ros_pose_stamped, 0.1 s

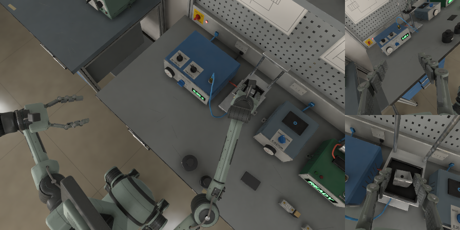R 895 -90 217, 74 11 -67, 15 -99 0, 52. L 367 300 335, 81 -36 -46, -48 -86 -17, 72. Camera 416 -110 1061, 21 21 -96, 69 -73 -1
right_pose: {position: {x: 0.8951, y: -0.0900, z: 0.2169}, orientation: {x: -0.911, y: -0.068, z: -0.406, w: 0.030}}
right_gripper: {position: 0.0518}
left_pose: {position: {x: 0.3668, y: 0.3004, z: 0.3346}, orientation: {x: 0.815, y: -0.257, z: 0.515, w: 0.057}}
left_gripper: {position: 0.0723}

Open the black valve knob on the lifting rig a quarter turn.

right_pose: {position: {x: 0.8883, y: -0.0909, z: 0.2271}, orientation: {x: -0.911, y: -0.067, z: -0.406, w: 0.031}}
left_pose: {position: {x: 0.3908, y: 0.2899, z: 0.3343}, orientation: {x: 0.819, y: -0.220, z: 0.515, w: 0.123}}
left_gripper: {position: 0.0439}
